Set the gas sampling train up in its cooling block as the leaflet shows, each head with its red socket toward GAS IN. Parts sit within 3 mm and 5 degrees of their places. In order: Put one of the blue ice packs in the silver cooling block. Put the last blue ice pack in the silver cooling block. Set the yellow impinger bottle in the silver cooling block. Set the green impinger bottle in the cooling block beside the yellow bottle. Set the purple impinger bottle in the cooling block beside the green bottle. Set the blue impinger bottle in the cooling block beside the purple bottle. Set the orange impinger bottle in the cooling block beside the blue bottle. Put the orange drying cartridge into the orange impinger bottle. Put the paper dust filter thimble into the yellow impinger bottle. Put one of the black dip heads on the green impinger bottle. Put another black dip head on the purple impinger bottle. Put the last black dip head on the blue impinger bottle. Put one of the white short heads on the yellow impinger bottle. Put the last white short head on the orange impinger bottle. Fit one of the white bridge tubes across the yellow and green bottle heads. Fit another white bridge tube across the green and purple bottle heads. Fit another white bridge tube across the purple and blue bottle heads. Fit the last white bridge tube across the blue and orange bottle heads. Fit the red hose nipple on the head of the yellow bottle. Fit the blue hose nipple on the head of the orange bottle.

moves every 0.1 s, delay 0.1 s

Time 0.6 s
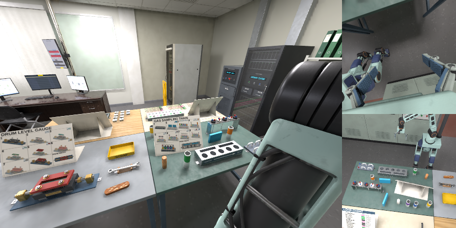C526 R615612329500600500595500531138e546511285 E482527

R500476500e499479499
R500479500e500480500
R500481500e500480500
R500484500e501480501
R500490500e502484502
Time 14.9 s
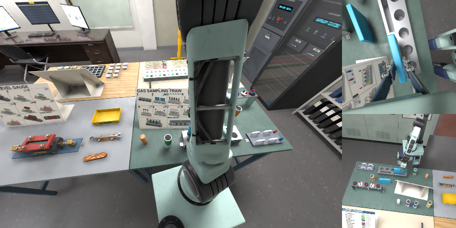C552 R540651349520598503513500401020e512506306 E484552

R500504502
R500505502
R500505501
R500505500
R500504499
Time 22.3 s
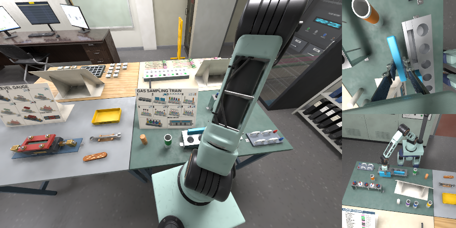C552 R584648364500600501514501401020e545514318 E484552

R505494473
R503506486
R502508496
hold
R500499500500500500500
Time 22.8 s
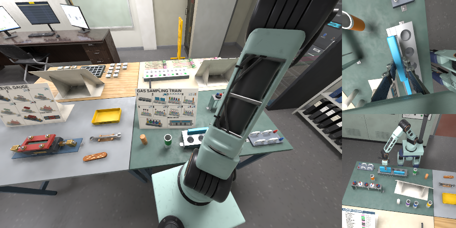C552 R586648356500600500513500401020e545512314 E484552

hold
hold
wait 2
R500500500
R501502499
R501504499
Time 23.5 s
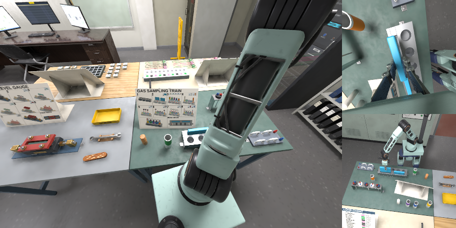C552 R586648356500600500513500401020e545513315 E484552

R501505499500501499500
R501505499
R500505499
R500505499
R500505500
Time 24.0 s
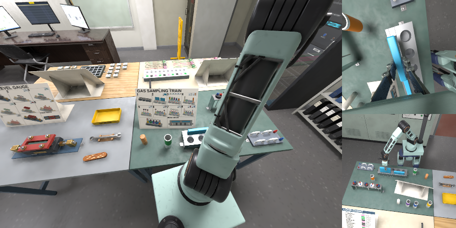C552 R587652355501600500512500401020e546514317 E484552

R500505500
R500504500
R500503499
hold
R500499500
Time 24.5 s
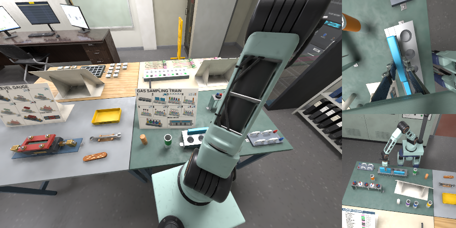C552 R587654355500600500512500401020e547515318 E484552

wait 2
R500504500
R500510500
R499515500
R499518500
R500517500
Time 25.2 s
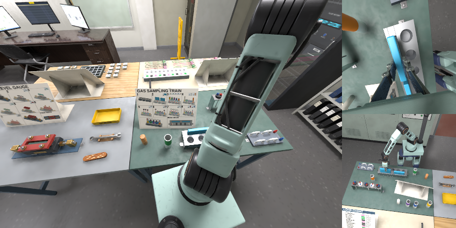C552 R587659356500600500512500401020e550518321 E484552

R500513500
R500507500
R500502499
hold
hold
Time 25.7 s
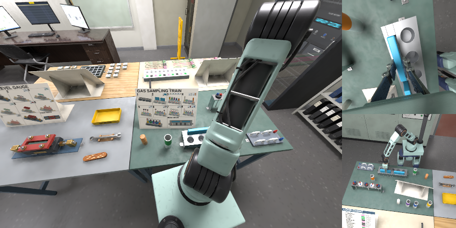C552 R587664355500600500512500401020e552520323 E484552

R500500500499500500516
hold
hold
hold
hold
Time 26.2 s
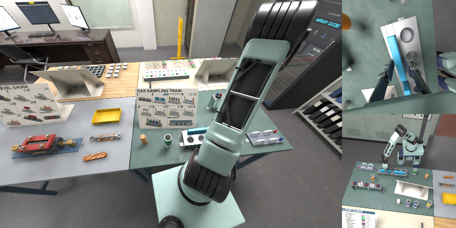C552 R587664355500600499512499401036e551521324 E484552

hold
R500490500e499494492
R500479501500499500500
R499468504500497500500
R497463511500494500536
R494472528500490499500
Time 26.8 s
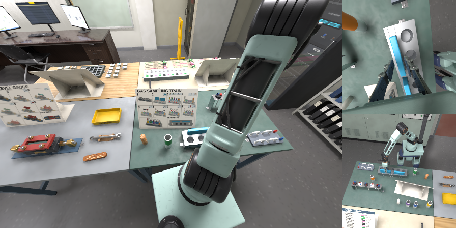C552 R586654357501600500515499401036e547514317 E484552

R491486545500486499500
R488496556500482499500
R485498559501480499500
R481497557501479498500
R476497555501477498500
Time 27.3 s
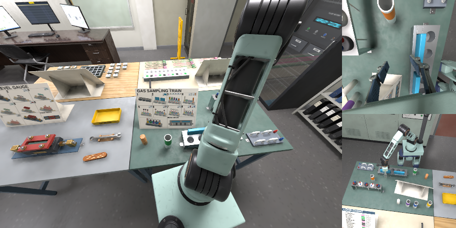C552 R580647383503600500545499411072e543521327 E484552

R472498552502476499500
R469497547502476499500
R463496543503476499500
R457497539503475499500
R452497534503474499500
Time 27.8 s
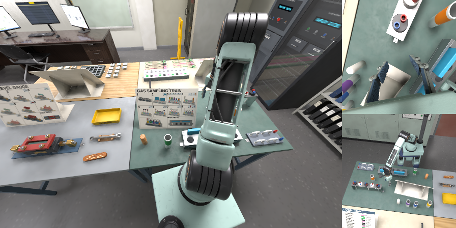C552 R560645412504600505583499444072e538528337 E484552

R448497529503473499500
R443497523503472499500
R442496517503472500500
R439496511503471500500
R440497507502472500500
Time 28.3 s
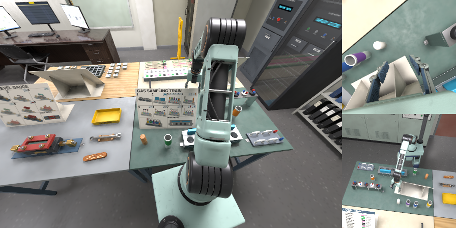C552 R532643423502599511599499489072e529530339 E484552

R439497505502472501500
R438497504502472501500
R438497504503473502500
R438497504502473502500
R439498503502474502500e489510508
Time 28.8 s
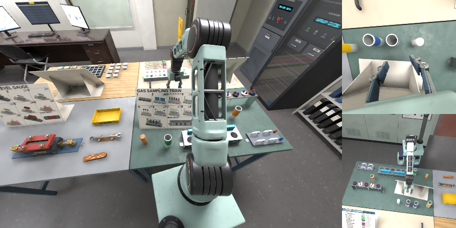C552 R497642425494599514591500542072e521532341 E484552

R439498503502475502500e487512509
R439497503502476502500e483515510
R437497504501477502500e480519511
R438497504501479502500e477523512
R439498504501481502500e474526511
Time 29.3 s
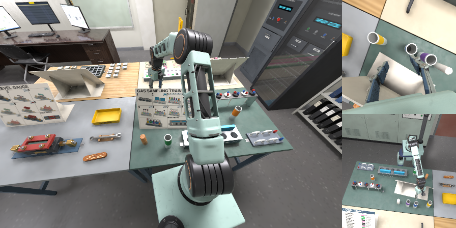C552 R463640427486598511562500578072e510542347 E484552

R444501503501483502500
R451505503501486502500
R470512502501492501500
R487516501501496501500
R497511500
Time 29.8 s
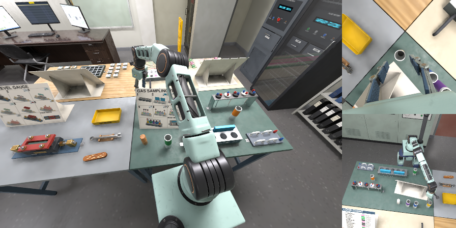C552 R439644428482598507541501591072e498555351 E484552

hold
R500500500
hold
hold
hold
hold
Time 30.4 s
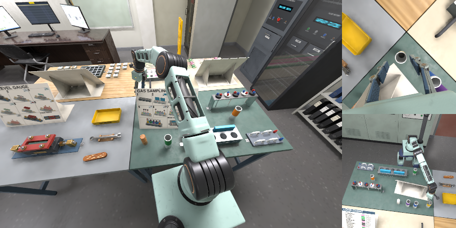C552 R438646428481598508540500592072e499555351 E484552

R499506504
R498514506
R498521505
R498522504
R499518502
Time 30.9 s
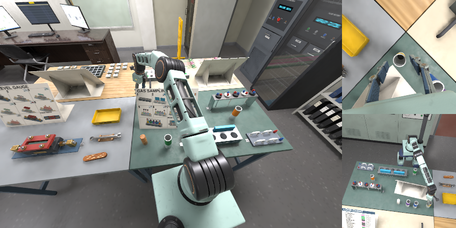C552 R437654430481598508540501592072e497562353 E484552

R500514501
R500507500
hold
hold
R500500500500500500460
R500500500500500500460
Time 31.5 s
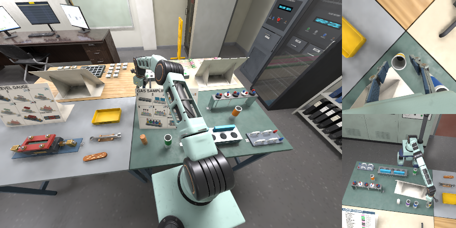C552 R437657430481598508540500592072e496564354 E484552

R500500500500500500460
R500500500500500500462
hold
hold
hold
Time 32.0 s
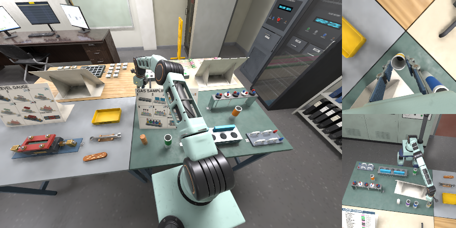C552 R437657430481598508540500592043e496564354 E484552

hold
hold
hold
R500490500
R499479499500499500500
R496463496500498500500
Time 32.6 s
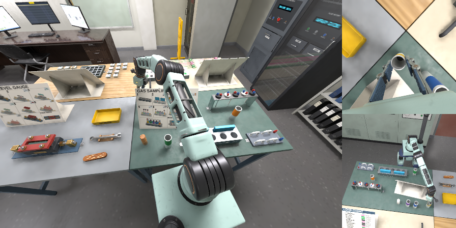C552 R437654430481598508540500592043e497562353 E484552

R492454491500497500500
R485452485500496500500
R479457478500495500500
R474462474500495500500
R473465470500495500500
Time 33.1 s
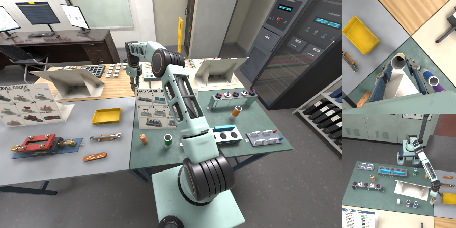C552 R430631422480598507533500594043e494548346 E484552

R475468466499495500500
R478469464499495500500
R485470462500495500500
R493473461500494500500
R503477460499494500500
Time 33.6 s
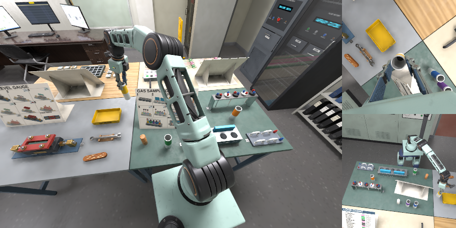C552 R419614403480598506524499597043e494533335 E484552

R513483461499495500500e522469479
R524489464499495500500e528470478
R533493465499494500500e530471476
R539498468499494500500
R544502472499494499500
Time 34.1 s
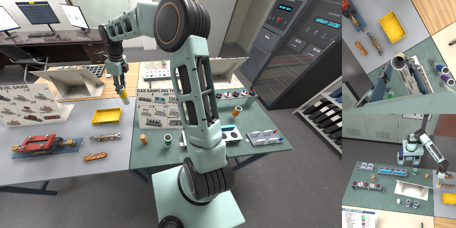C552 R432607381479598503513499599043e509515321 E484552

R547506475499494499500
R548507477499493500500
R549508479499493499500
R548509480499494499500
R548510480499494499500
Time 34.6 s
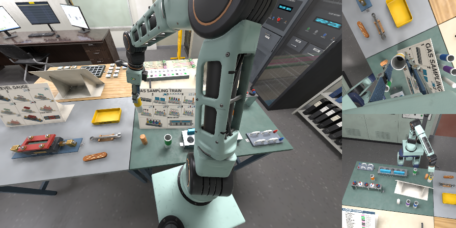C552 R456611369479598501502499600043e522505306 E484552

R549509480499494499500
R548508480499494500500
R549509479499493499500
R549509479500494499500
R548509479500494499500
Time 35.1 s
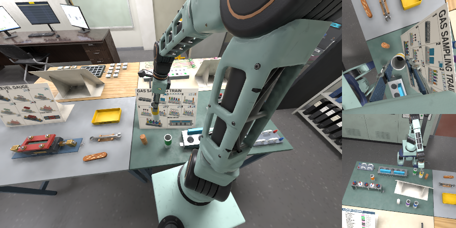C552 R483616358479598498490500599043e526500290 E484552

R548509479500494499500
R548510480499494499500
R549510480499495499500
R548509480499495499500
R548509479500495499500
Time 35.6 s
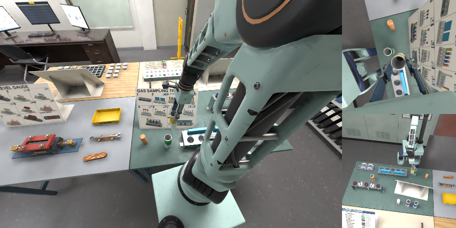C552 R512622346479598495479500598043e525499281 E484552

R547511479500496499500
R541520482499496499500
R533529486499496499500
R521529492
R509523497500499499500
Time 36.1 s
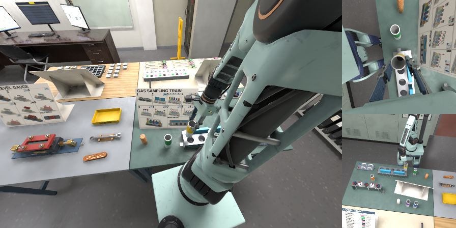C552 R532634337479598494472500596043e531500285 E484552

R501513500
hold
hold
hold
hold
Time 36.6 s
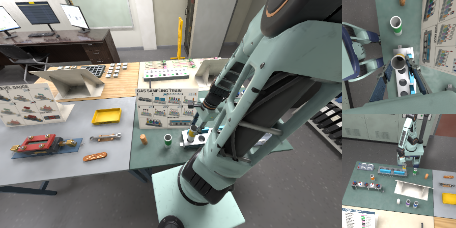C552 R532637337480598494472500596043e534501288 E484552

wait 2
R500501500
R500503500
R501505499
R501505499499500500500
R500505499
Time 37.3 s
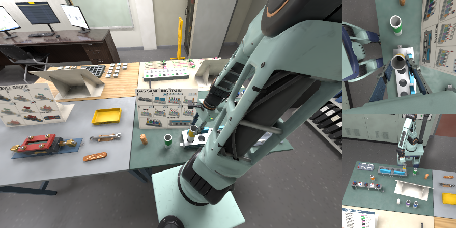C552 R532639337480598493472501596043e535501290 E484552

R499505500
R500506500
R500505500
R500505500
R500505500
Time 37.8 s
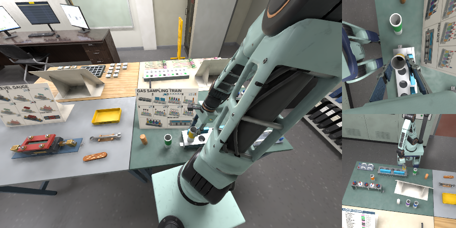C552 R532642337480598493472501596043e537502293 E484552

R500505500
R500503500
R500501500
R500500500
hold
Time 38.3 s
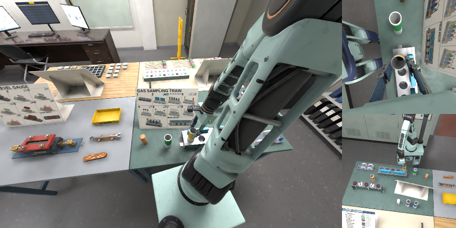C552 R532644337480598493472501596043e538503294 E484552

hold
R500504500
R500509500
R500515500
R500519500e518509518
R500518500e517509517
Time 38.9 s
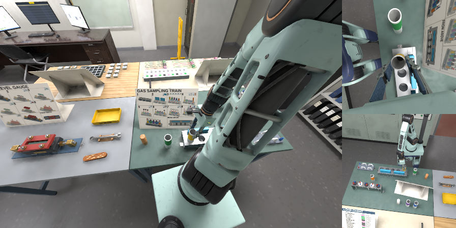C552 R532651337480598493472502596043e544505300 E484552

R500515500e511508514
R500509500500500500500e505506508
Re501502502
hold
hold
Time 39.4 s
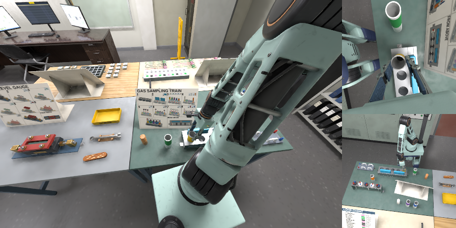C552 R532655337480598493472502596043e546508304 E484552

R500500499500500500514
hold
hold
hold
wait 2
R500492501
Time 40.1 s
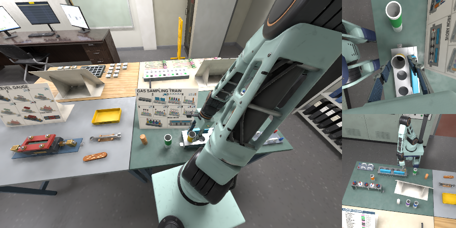C552 R532655337480598493472502596057e546508304 E484552

R499483501500499500500
R497473500500497500500
R492468499500494500515
R479476498500490500500
R467489496500487501500
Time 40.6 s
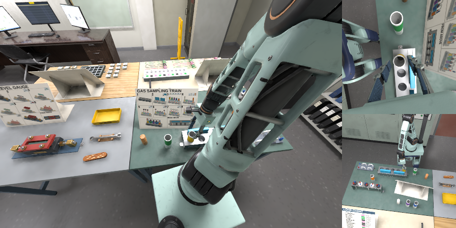C552 R530643337481598492466501594063e536502292 E484552

R461496496500485501500
R462498496500484501500
R461498496500483501500
R461499496501484501500
R461502496501486501500
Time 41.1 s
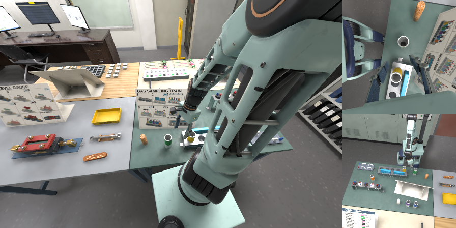C552 R508640335484598487439501580072e530501293 E484552

R464505496500487501500
R476511498500492501500
R489514499500497501500
R497510499500499501500
hold
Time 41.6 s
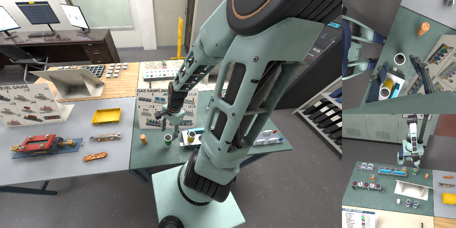C552 R495645333486598484427500569072e530504302 E484552

hold
hold
hold
R500507501
R500515501
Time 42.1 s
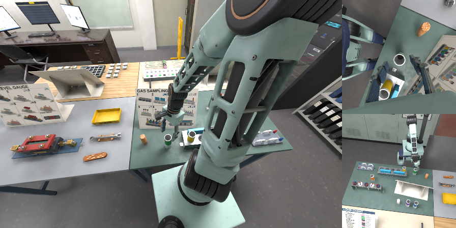C552 R495646333485598485428500569072e531505303 E484552

R501520500
R501521500
R500517500
R500513500
R500507500
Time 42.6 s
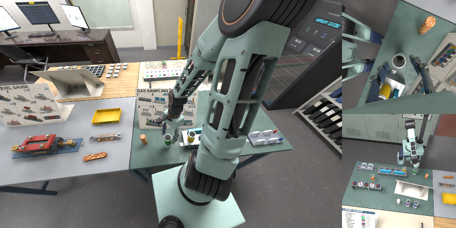C552 R495656333485598484427500569072e532510314 E484552

R500502500
hold
R500500500500500500460
R500500500500500500460
R500500500500500500460
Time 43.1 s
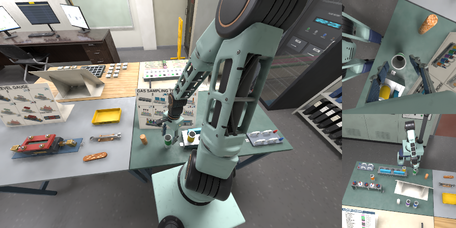C552 R496657333485598485427500569062e532510315 E484552

R500499500500500500466
hold
R500500500
hold
hold
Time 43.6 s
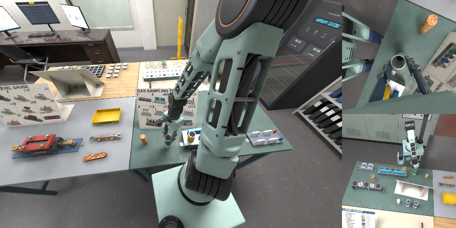C552 R496657333485598485427500569043e532510315 E484552

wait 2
R500490500500501500500
R501479501
R506466504500503500500
R511456508500506500500
R519455513500507500500
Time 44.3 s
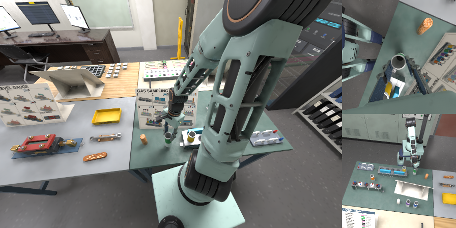C552 R498643335485598486431500573043e531503299 E484552

R525459517500508500500
R530463520499509500500
R535465520499509500500
R538468517500509500500
R541470513500510499500
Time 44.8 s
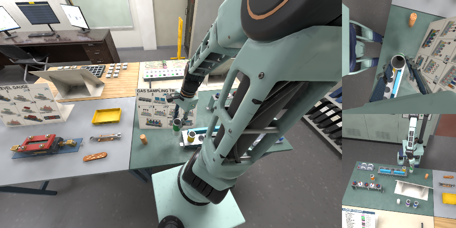C552 R513624344482598488442500582043e527500284 E484552

R544474507500510499500
R547480502500509500500
R547489494500509500500
R546499487499509499500
R539516486499508499500
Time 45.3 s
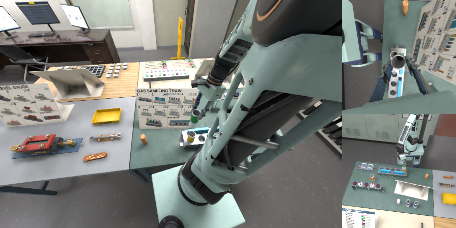C552 R538614344480598492458499591043e527499280 E484552

R531531488500507499500
R521543491500507499500
R512546494500506499500
R505538498500504499500
R501525499
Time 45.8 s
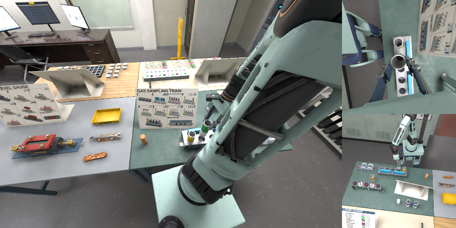C552 R551635339480598494471500596043e540502289 E484552

R499512499500501500500
hold
hold
hold
hold
hold
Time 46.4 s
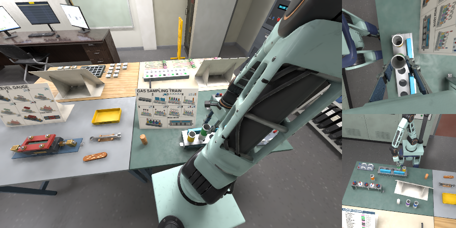C552 R551638339480598494472500596043e542503291 E484552

hold
R501501501
R501503501
R501505500
R501506499499500501500
R501505499
R501505500
